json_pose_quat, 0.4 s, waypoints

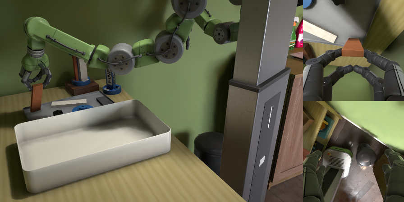R 458 -248 147, 7 11 -99, 23 -97 -9, 126, tips 18 -74 147, 18 74 147, -18 74 147, -18 -74 147. L 571 536 142, 41 -1 -91, 8 100 2, 35, tips 18 24 147, 18 -27 147, -18 -7 141, -18 7 142. Base. Camera -529 1033 580, 62 -66 -42, -73 -68 0
{"right": {"position": [0.458, -0.248, 0.147], "rotation": [0.051, -0.991, -0.113, -0.042], "gripper": 0.126, "thumb": [0.018, -0.074, 0.147], "index": [0.018, 0.074, 0.147], "middle": [-0.018, 0.074, 0.147], "ring": [-0.018, -0.074, 0.147]}, "left": {"position": [0.571, 0.536, 0.142], "rotation": [0.208, 0.041, 0.977, 0.002], "gripper": 0.035, "thumb": [0.018, 0.024, 0.147], "index": [0.018, -0.027, 0.147], "middle": [-0.018, -0.007, 0.141], "ring": [-0.018, 0.007, 0.142]}, "base": [0.000, 0.000, 0.000]}

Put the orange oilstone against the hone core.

{"right": {"position": [0.457, -0.249, 0.147]}, "left": {"position": [0.573, 0.458, 0.192], "rotation": [0.205, 0.049, 0.975, 0.064], "gripper": 0.020, "thumb": [0.018, 0.010, 0.142], "index": [0.018, -0.007, 0.141], "middle": [-0.018, -0.006, 0.140], "ring": [-0.018, 0.005, 0.141]}}
